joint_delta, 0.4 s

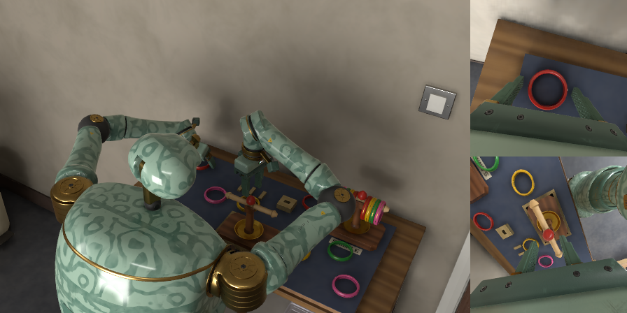R joints 106 22 -74 101 -132 135 133, 455 -65 1066, 0 0 -100, -98 21 0, 43. L joints 102 38 -109 79 -125 60 36, 679 257 881, 49 -1 -87, 0 -100 1, 95. Torso joints 272. Base. Camera -607 -587 2085, 70 38 -61, 50 -86 3

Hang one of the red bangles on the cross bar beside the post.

R500499499499500500500500 L499501500499500499499476 B500500500
